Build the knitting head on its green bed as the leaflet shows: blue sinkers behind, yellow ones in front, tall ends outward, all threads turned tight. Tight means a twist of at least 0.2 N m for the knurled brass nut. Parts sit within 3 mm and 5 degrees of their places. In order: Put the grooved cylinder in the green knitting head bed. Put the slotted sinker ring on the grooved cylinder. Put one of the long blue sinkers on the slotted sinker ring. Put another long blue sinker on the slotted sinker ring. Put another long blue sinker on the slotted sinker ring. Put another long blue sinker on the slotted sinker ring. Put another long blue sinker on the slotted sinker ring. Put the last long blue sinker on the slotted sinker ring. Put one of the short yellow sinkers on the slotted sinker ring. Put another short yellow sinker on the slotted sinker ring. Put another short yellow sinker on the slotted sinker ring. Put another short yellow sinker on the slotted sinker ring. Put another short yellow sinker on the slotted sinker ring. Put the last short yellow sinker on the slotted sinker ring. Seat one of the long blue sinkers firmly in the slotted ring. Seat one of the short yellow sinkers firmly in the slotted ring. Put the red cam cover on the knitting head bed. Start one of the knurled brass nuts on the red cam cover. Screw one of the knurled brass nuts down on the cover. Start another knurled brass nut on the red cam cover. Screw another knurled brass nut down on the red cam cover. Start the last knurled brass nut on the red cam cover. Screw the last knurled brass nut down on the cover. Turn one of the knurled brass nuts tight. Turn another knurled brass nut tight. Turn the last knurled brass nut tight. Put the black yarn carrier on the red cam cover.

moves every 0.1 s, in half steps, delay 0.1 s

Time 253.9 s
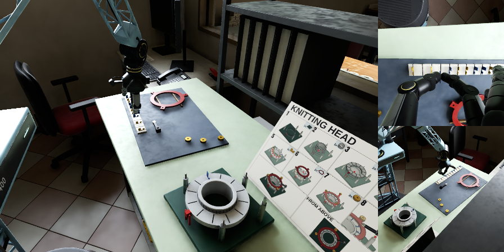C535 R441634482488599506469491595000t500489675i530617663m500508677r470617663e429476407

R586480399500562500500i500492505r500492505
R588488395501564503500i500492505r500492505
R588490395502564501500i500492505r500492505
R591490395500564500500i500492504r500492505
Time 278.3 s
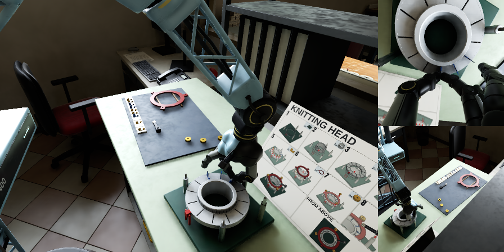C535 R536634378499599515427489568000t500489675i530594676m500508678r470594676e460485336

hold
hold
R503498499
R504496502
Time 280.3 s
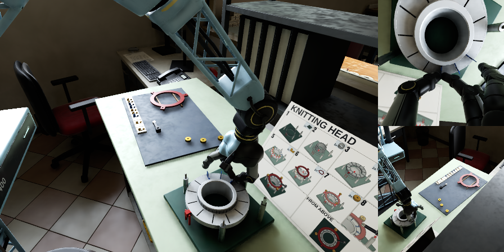C535 R537635378499599515427489568000t500488676i530594676m500510679r470594676e461486336

Rt500498500m500500499
Rt500495500m500503499
Rt500494500
Rt500494500
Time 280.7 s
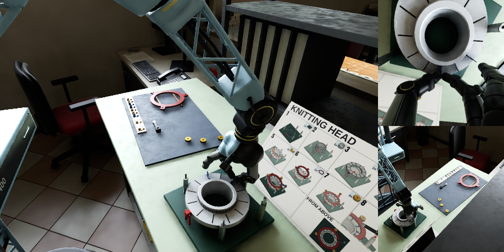C535 R537635378499599515427489568002t500486675i530594676m500512678r470594676e461486336

hold
R502490501t500495501
R502470501t500496501
R498450504500502500500
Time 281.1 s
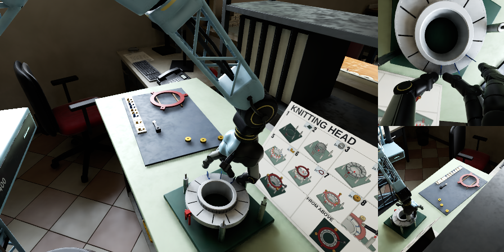C535 R537634378499599515428489568008t500482675i530594676m500513677r470594676e461485336

R493438510500506500500
R478446529499520502500t500502500i500514493m500501500r500515492
R451468562499544502500t500503500i500517491r500517491
R430490587500562500500i500517490r500520488
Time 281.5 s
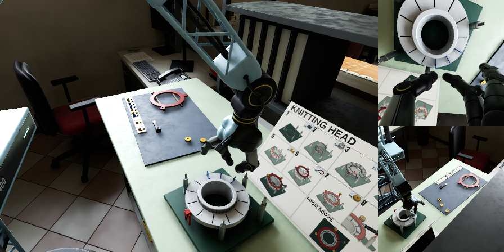C535 R534623382500599515435489575010t500481676i530601673m500514677r470601673e455479338

R426502590498564499500i500516489r500516489
R433506582500560500500i500514490r500513490
R439508574500554500500i500511492r500509493
R441508571500552500500
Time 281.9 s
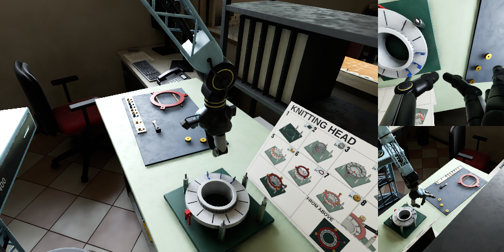C535 R520624399507599513474489596008t500483675i530621660m500514678r470621660e446470355

R443508572500550500500i500502498r500502498
R444508570499548502500e469490565
R445508568499548502500i500502498r500501499e473494554
R445508568498548499500i500503497r500504496e474496552
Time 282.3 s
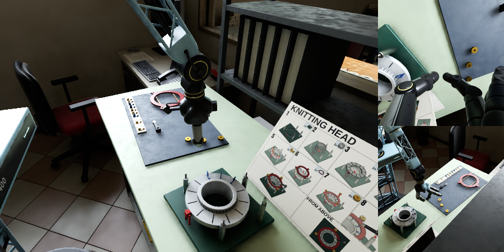C535 R509625414510599510509489599008t500483675i530622659m500514678r470621660e439467370

R444510570498550499500e471496557
R446508571500550500500r500504497e471498557
R447508569500550500500r500504496e471502557
R445508568500548500500r500502498e472504555
